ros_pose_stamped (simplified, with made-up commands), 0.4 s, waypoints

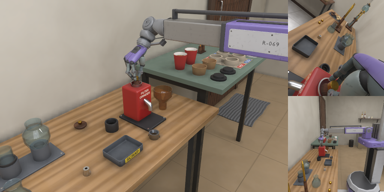R 763 -103 212, 1 -1 -100, 34 94 -1, 14, tips 14 32 122, 24 61 123, 6 61 122, -8 29 64, -17 31 57. Base. Camera 241 734 620, 45 -77 -46, -87 -49 -3
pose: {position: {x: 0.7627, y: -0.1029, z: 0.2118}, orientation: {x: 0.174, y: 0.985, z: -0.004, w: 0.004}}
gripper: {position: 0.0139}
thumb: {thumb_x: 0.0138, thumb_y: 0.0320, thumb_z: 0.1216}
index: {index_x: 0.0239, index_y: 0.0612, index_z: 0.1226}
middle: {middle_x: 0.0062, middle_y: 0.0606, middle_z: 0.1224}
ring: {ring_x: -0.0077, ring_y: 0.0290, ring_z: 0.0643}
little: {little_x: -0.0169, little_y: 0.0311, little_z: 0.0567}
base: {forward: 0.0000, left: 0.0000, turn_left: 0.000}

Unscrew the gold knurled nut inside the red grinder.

pose: {position: {x: 0.7628, y: -0.1028, z: 0.2131}, orientation: {x: -0.251, y: 0.968, z: 0.001, w: -0.002}}
gripper: {position: 0.0142}
thumb: {thumb_x: 0.0148, thumb_y: 0.0318, thumb_z: 0.1218}
index: {index_x: 0.0238, index_y: 0.0620, index_z: 0.1226}
middle: {middle_x: 0.0063, middle_y: 0.0615, middle_z: 0.1227}
ring: {ring_x: -0.0079, ring_y: 0.0292, ring_z: 0.0632}
little: {little_x: -0.0179, little_y: 0.0311, little_z: 0.0567}
base: {forward: 0.0000, left: -0.0001, turn_left: 0.000}
